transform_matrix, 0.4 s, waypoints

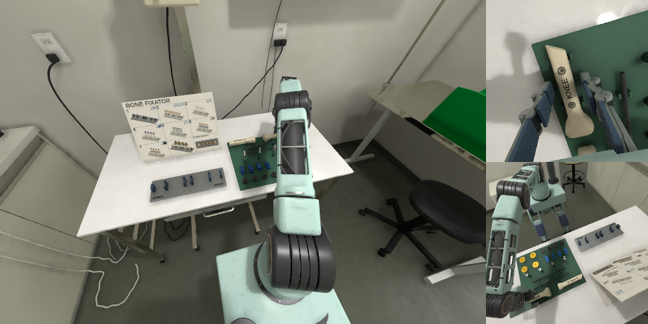R 658 -271 805, -1 0 -100, -100 1 1, 44. Base. Camera -5 115 1422, 62 -16 -76, -26 -97 0
matrix: -0.007 -1.000 -0.011 0.658 -1.000 0.007 0.002 -0.271 -0.002 0.011 -1.000 0.805; gripper: 0.044
base: 0.000 0.000 0.000

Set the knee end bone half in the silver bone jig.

matrix: -0.007 -1.000 -0.010 0.658 -1.000 0.007 0.001 -0.271 -0.001 0.010 -1.000 0.806; gripper: 0.004
